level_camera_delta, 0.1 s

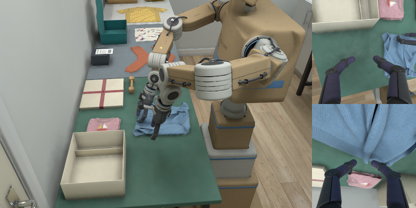R -92 857 1030, -36 93 -11, 27 0 -96, 35, tips 0 -26 146, 0 25 146. L -21 732 794, -26 95 16, 2 -16 99, 45, tips 0 31 146, 0 -31 147. Base. Camera 1694, -1 60 80, 100 1 0

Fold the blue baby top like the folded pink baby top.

R501486503500502500501t500500500i500500500 L500500500500500500501i500500500 B500500500
